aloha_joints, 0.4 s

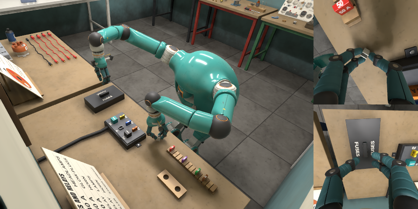R joints 138 76 -84 85 -67 99 121, 562 -254 952, -1 8 -100, -17 98 8, 27, tips 0 -23 146, 12 22 147, -12 22 147. L joints 125 67 -79 111 -75 97 53, 461 169 828, -12 13 -99, 94 -31 -15, 9, tips 0 15 145, 12 -15 147, -12 -7 147. Torso joints 297. Base. Camera 906 717 1641, -46 -60 -65, -82 57 6
[2.177, 1.176, -1.379, 1.939, -1.304, 1.690, 0.918, 0.07, 0.000, 0.015, 0.145, 0.012, -0.015, 0.147, -0.012, -0.007, 0.147, 2.416, 1.330, -1.473, 1.490, -1.174, 1.722, 2.119, 0.22, 0.000, -0.023, 0.146, 0.012, 0.022, 0.147, -0.012, 0.022, 0.147, 0.297, 0.000, 0.000, 0.000]

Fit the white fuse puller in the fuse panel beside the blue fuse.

[2.177, 1.177, -1.379, 1.939, -1.304, 1.690, 0.918, 0.00, 0.000, -0.015, 0.129, 0.012, 0.010, 0.135, -0.012, 0.015, 0.134, 2.416, 1.330, -1.473, 1.490, -1.174, 1.722, 2.119, 0.22, 0.000, -0.023, 0.146, 0.012, 0.022, 0.147, -0.012, 0.022, 0.147, 0.297, 0.000, 0.000, 0.000]
